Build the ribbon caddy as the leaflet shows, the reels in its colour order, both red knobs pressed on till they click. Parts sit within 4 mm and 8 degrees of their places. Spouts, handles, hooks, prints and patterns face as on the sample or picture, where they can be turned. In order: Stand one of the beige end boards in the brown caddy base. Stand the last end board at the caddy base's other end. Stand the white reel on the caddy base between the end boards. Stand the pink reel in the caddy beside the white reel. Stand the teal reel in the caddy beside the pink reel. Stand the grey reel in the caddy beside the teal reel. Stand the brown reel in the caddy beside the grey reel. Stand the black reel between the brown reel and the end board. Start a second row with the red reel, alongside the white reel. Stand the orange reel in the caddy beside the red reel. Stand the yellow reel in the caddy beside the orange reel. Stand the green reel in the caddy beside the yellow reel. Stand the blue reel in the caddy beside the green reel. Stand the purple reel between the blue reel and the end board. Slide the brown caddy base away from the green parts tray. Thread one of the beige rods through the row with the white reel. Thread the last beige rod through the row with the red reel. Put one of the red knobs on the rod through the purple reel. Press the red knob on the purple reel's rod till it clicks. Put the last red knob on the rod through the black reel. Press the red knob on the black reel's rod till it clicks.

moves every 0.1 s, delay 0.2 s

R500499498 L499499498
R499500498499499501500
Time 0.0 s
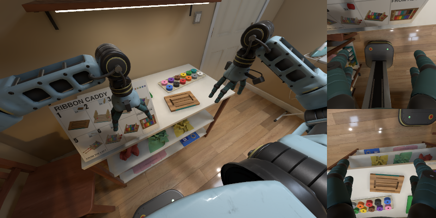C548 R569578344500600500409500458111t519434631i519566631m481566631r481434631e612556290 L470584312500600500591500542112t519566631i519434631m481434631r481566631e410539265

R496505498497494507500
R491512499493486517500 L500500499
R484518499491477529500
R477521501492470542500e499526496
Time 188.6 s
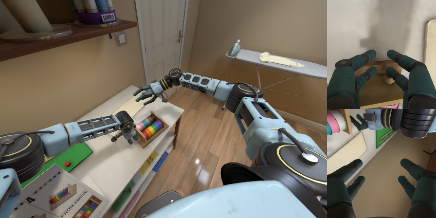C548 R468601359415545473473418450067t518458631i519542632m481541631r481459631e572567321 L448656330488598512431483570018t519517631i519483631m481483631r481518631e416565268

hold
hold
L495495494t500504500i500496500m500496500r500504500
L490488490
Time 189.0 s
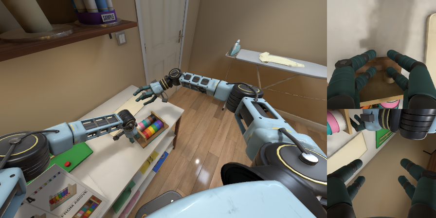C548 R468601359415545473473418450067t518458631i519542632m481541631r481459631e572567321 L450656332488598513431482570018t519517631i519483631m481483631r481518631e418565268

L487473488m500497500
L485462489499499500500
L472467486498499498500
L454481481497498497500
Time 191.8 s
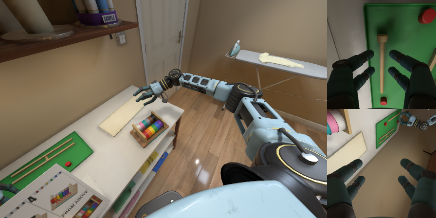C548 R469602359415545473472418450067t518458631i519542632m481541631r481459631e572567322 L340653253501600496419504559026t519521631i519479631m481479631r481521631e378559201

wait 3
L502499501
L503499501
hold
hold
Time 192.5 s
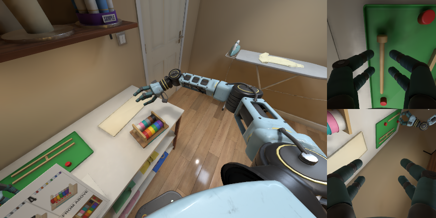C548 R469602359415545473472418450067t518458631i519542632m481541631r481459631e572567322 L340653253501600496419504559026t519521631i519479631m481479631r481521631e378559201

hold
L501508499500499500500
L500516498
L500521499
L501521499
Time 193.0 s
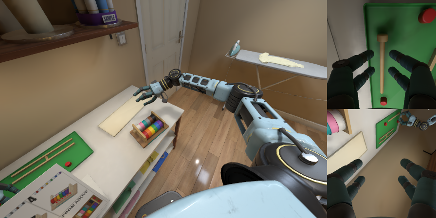C548 R469602359415545473472418450067t518458631i519542632m481541631r481459631e572567322 L340654253501600496419504558026t519521631i519479631m481479631r481521631e378559201

L501519499
L502516499
L501510499500500501500
hold
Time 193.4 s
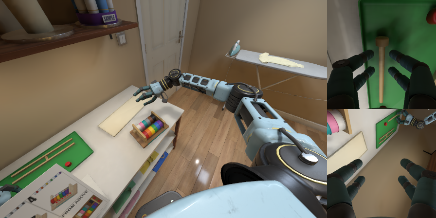C548 R469602359415545473472418450067t518458631i519542632m481541631r481459631e572567322 L340661252502600495419504558026t519521631i519479631m481479631r481521631e378562205

hold
hold
hold
hold
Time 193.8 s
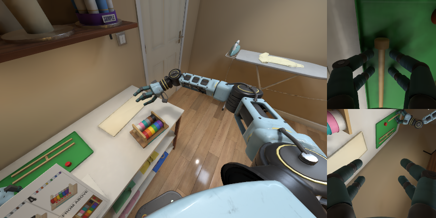C548 R468602359415545473473418449067t518458631i519542632m481541631r481459631e572567322 L340664253501600496419503558026t519521631i519479631m481479631r481521631e378563207

hold
hold
Lr500501501
Lt500497500i500503500m500504500r500498501
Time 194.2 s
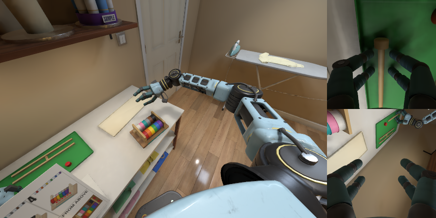C548 R468602359415545473472418450067t518458631i519542632m481541631r481459631e572567322 L340664253501600496419503558026t519521631i519479631m481479631r481521631e378563207

Lt500495500i500505500m500505500r500496501
Lm500505500r500496500
Lt500495500i500505500m500505500r500495500
Lt500495500i500505500m500505500r500495500
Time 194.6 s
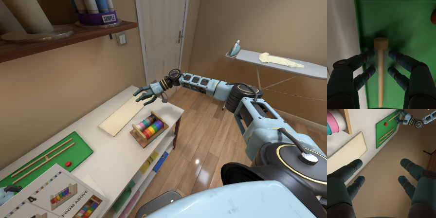C548 R468602359415545473473418450067t518458631i519542632m481541631r481459631e572567322 L340664253501600496418503558022t519519631i519481631m481481631r481520631e378563206

Lr500495500
Li500503500r500495500
Lt500497499i500505498m500505498r500495498
Lt500494498i500510496m500510496r500491497
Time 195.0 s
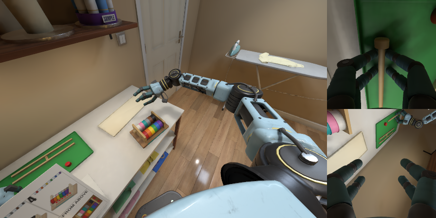C548 R468602359415545473472418450067t518458631i519542632m481541631r481459631e572567322 L340664253501600496418503558011t519513631i519486631m481487631r481516631e378563206

Lt500491496i500514494m500514494r500488495
L502499499
L502491499r500488495
L502481500
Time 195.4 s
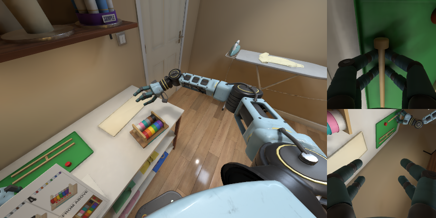C548 R469602359415545473472418450067t518458631i519542632m481541631r481459631e572567322 L340664253501600496419503558007t519512631i519488630m481489630r481513630e378563206

L507473506
L515470514499501499500e498487499
L529476528498503497500
L541485541497505496500
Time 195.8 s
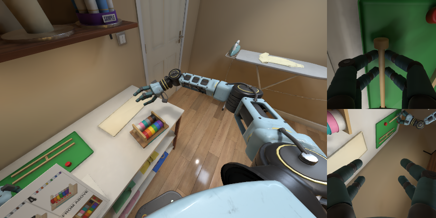C548 R469602359415545473472418450067t518458631i519542632m481541631r481459631e572567322 L341659253501600495419503558007t519511630i519488630m481490630r481513630e378561204

L550492550497505495500
L553495553497506495500
L555496553497506495500
L557496552497505495500
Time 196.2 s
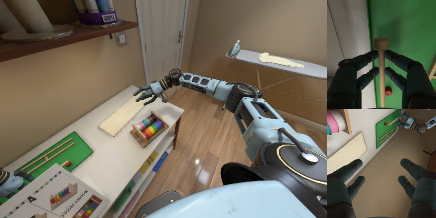C548 R469601359415545473472418450067t518458631i519542632m481541631r481459631e572567322 L353653266504600493421508561007t519511630i519488630m481490630r481513630e377558210

L559496549498505496500e512500549
L561496547498505496500e515502547
L563495544499505497500e517501544
L565495541500504498500
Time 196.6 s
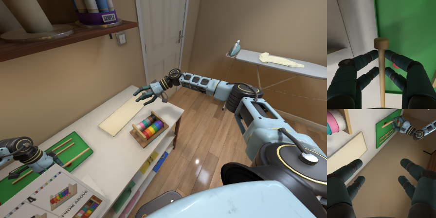C548 R469601359415545473472418450067t518458631i519542632m481541631r481459631e572567322 L372652284509599488426515566007t519511630i519488630m481490630r481513630e380559225

L567495535501504499500
L570495529502503500500
L573495517504502501500
L575495504506501503500
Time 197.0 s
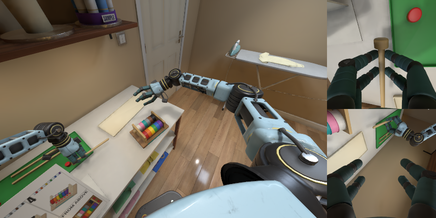C548 R469601359415545473472418450067t518458631i519542632m481541631r481459631e572567321 L394650299510599486430517570007t519511630i519488630m481490630r481513630e386559239

L570496489508499505500
L563497478509498506500
L551504479508498505500e506493509
L540512486506498503500
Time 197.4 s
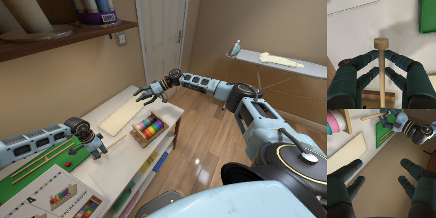C548 R469601358415545473473418450067t518458631i519542632m481541631r481459631e572567321 L419649303506600492431510572007t519511630i519488630m481490630r481513630e389557246

L528517497
L518517503
L509512504501500500500
hold
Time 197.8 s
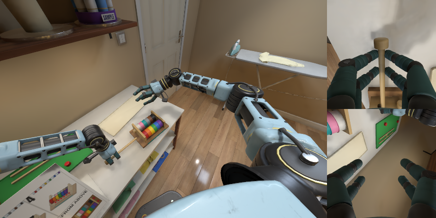C548 R468600359415545473473418449067t518458631i519542632m481541631r481459631e572567322 L435651299501600500429500571007t519511630i519488630m481490630r481513630e392555250

hold
hold
hold
hold
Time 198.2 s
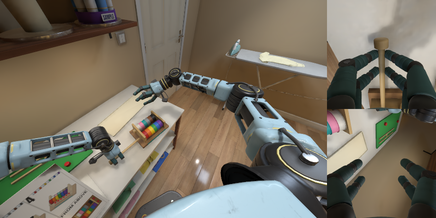C548 R468600359415545473473418450067t518458631i519542632m481541631r481459631e572567321 L437654300501600501429500570007t519511630i519488630m481490630r481513630e394557252

hold
hold
L499500498
hold
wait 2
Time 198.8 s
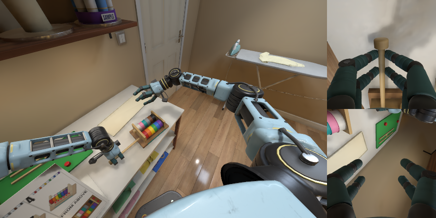C548 R468600359415545473473418450067t518458631i519542632m481541631r481459631e572567321 L437654300501600501429500570007t519511630i519488630m481490630r481513630e394557252

L503499502500502500500
L506499505499504501500
L509499508
L509499508
L510500509
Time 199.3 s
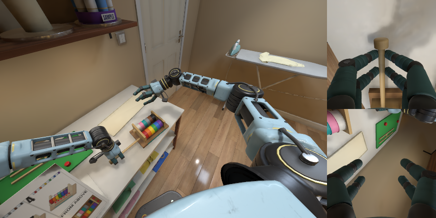C548 R469600359415545473473418450067t518458631i519542632m481541631r481459631e572567322 L437654301500600501431500572007t519511630i519488630m481490630r481513630e395557253

L512500510
L516499514
L520499518
L523499521501500500500
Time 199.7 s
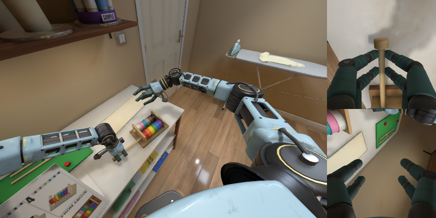C548 R468600359415545473473418450067t518458631i519542632m481541631r481459631e572567321 L441654305500600500432500573007t519511630i519488630m481490630r481513630e398559256

L524499522
L524500522
L524500522
L523499522
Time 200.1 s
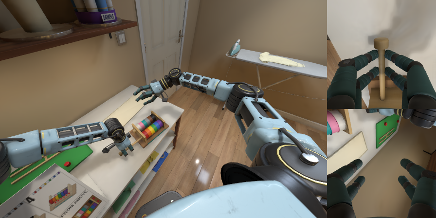C548 R468600359415545473473418450067t518458631i519542632m481541631r481459631e572567321 L448654312500600500432500573007t519511630i519488630m481490630r481513630e405561262

L523499521
L520499518
L516499514i500514494r500489496
L509499507
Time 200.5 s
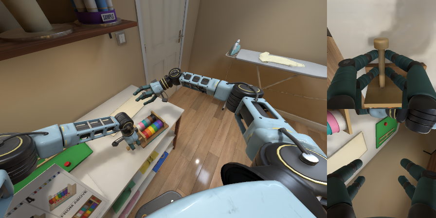C548 R468600359415545473473418450067t518458631i519542632m481541631r481459631e572567321 L456654320500600500432500573007t519511630i519488630m481490630r481513630e414564267

L503499503
hold
hold
hold
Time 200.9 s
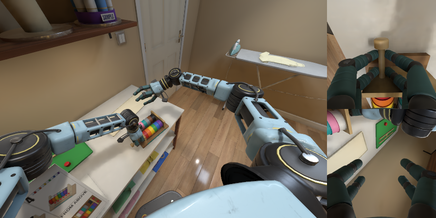C548 R468600359415545473473418450067t518458631i519542632m481541631r481459631e572567321 L460654324500600500432500573007t519511630i519489630m481490630r481513630e419565269

Lt500494498i500510496m500509497r500492497
Lt500498499i500503499m500503499r500497499
Lt500501500i500499500m500499500r500501500
Lt500503500i500497500m500497500r500503500
Lt500503500i500497500m500497500r500503500
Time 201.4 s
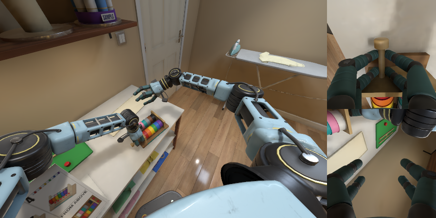C548 R468600359415545473473418450067t518458631i519542632m481541631r481459631e572567321 L460654324500600500432499573007t519512630i519488630m481489631r481513630e419565269

hold
Lt500502500i500498500m500497500r500501500
Lt500502500i500498500m500497500r500501500
L500498498i500498500m500497500
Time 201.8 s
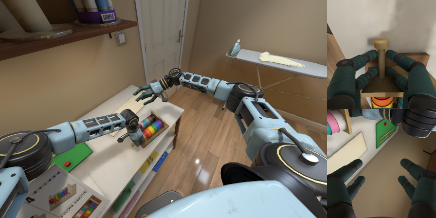C548 R468600359415545473473418450067t518458631i519542632m481541631r481459631e572567321 L460654324500600500432499573014t519515630i519485631m481486631r481516630e419565269

L500490498
L498481496
L491480486
L482484474500499500500e473481489
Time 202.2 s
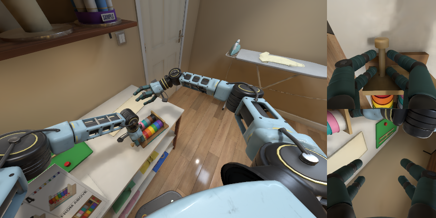C548 R468600359415545473473418450067t518458631i519542632m481541631r481459631e572567321 L460653324500600501432499573018t519517630i519483631m481483631r481517630e419565269

L474491462499498500500
L471497458499497500500
L477508464
L486518476
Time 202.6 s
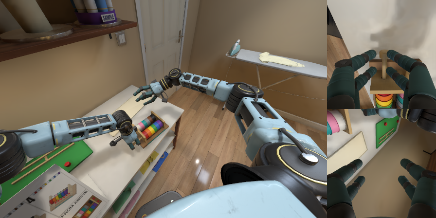C548 R468601359415545473473418450067t518458631i519542632m481541631r481459631e572567321 L454648315500600501431499572018t519517630i519483631m481483631r481517630e410559265

L499519493499499500500
L510516507
L519508517
L523503521
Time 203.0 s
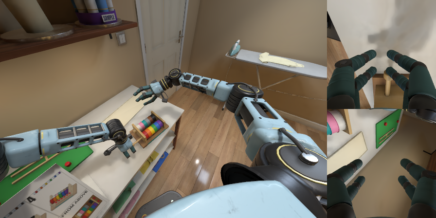C548 R469601359415545473473418450067t518458631i519542632m481541631r481459631e572567322 L451653309500600500429500571018t519517630i519483631m481483631r481517630e404559261

L523500520
L520499518
L515499513
L510499509
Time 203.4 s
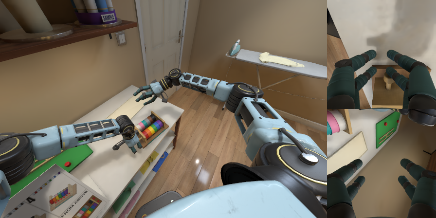C548 R468601359415545473473418450067t518458631i519542632m481541631r481459631e572567321 L458655316499600499429500570018t519517630i519483631m481483631r481517630e412563266

L506500505
hold
hold
hold
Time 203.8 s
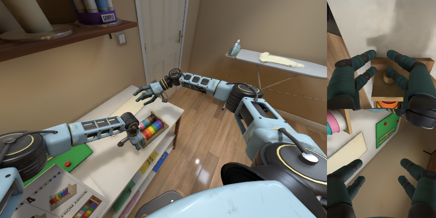C548 R468601359415545473473418450067t518458631i519542632m481541631r481459631e572567321 L462655319499600500429500570018t519517630i519483631m481483631r481517630e417564268

R490501493504500497500t500506500i500495500m500494500r500506500 L494495493r500501500
R478502487509499494500t500512500i500489500m500488500r500512500 L490489489r500501500
R461504478515498489500t500512500i500489500m500488500r500512500 L490476488
R448506471520497486500t500512500i500489500m500488500r500512500 L493463489
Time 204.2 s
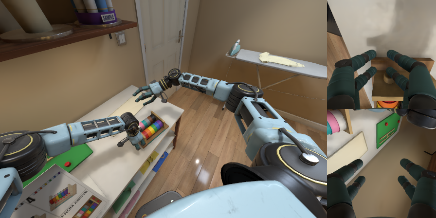C548 R467601358416547474471420448063t518461631i519540632m481539631r481461631e571567321 L461654319499600500429500570018t519517630i519483631m481483631r481517631e416564268

R437507465524497484500t500502500i500497500m500497500r500503500 L500456485
R432508463527496485500t500506499i500491498m500491499r500509499 L506455477
R429508462528494488500t500502500i500497499m500498500r500502500 L512458468
R428509462527492491500t500506498i500491498m500492498r500508498 L515462462
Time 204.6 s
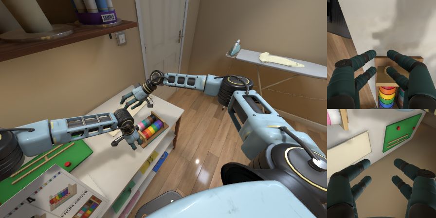C548 R449605348426565485462440429041t518472631i519530632m481528631r481472631e562560324 L459642314500600500429499570018t519517630i519483631m481483631r481518631e410557265

R428510463526490495500t500501500i500498500m500499500r500501500 L518465459e492476493
R428510465525488498500t500503499i500495499m500494499r500506499 L519467458e495477494
R429510466524485502500t500499501i500501501m500502501r500498501 L519467458e496478494
R431510468522483506500 L519468459e497480494
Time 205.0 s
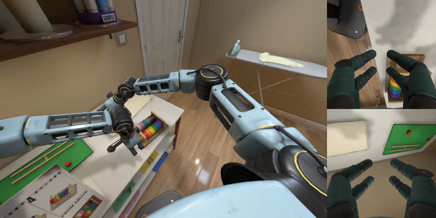C548 R424609336433574500466470411031t518476630i519524630m481523630r481477630e538552324 L465629302499600501429499570018t519517630i519483631m481483631r481518631e406548262

R438509472518483508500m500503501 L518470461
R448508477515485509500 L516474466
R461505483511488508500 L513479473
R473504488508492506500 L510484481
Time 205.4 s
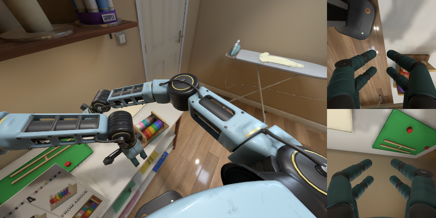C548 R401612326428569504487491401032t518476631i519524631m481524631r481476631e517555316 L472618289500600501429499570018t519517630i519483631m481483631r481518631e405540260

R486502494 L506491488
R495501497502498502500
L502499498
hold
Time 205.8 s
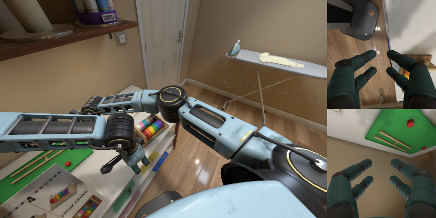C548 R391613322424565502496500400032t518476631i519524631m481524631r481476631e508561309 L474613282500600500429499570018t519517630i519483631m481483631r481518631e405536260

hold
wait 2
R502499499
R503499500 L502500499
hold
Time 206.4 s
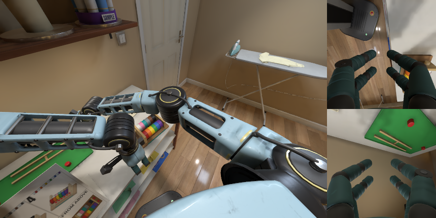C548 R391613321423564502497500400032t518476631i519524631m481524631r481476631e508562308 L474613282500600500429500570018t519517630i519483631m481483631r481518631e405536260

hold
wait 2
B500500501
B501500510
B503500527
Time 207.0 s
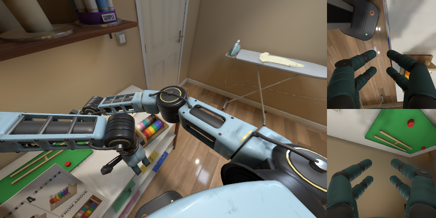C548 R391613322423564502497500400032t518476631i519524631m481524631r481476631e508561309 L475613282500600500429500570018t519517630i519483631m481483631r481518631e405536260

B504501545
B505501557
B506501561
B506501557
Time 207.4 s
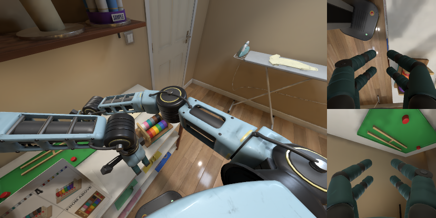C548 R391613322423564502497500400032t518476631i519524631m481524631r481476631e507562308 L474613282499600500429500570018t519517630i519483631m481483631r481518631e405536260

B505501546
R503498499 B503501530
B501500513
hold
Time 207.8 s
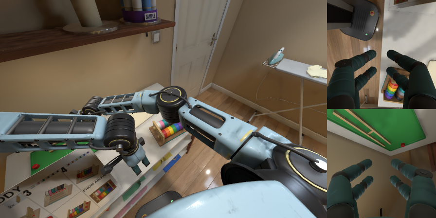C548 R392613322423564502497500400032t518476631i519524631m481524631r481476631e508561309 L475613282500600500429500570018t519517630i519483631m481483631r481518631e406536260

hold
hold
hold
hold
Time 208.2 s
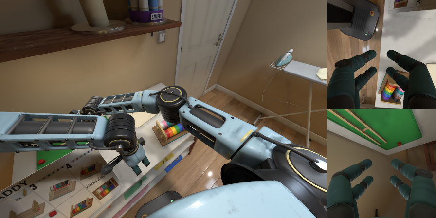C548 R391613322423564502497500400032t518476631i519524631m481524631r481476631e508561309 L475613282500600500429500570018t519517630i519483631m481483631r481518631e405536260

hold
hold
hold
R502501499 L501502499
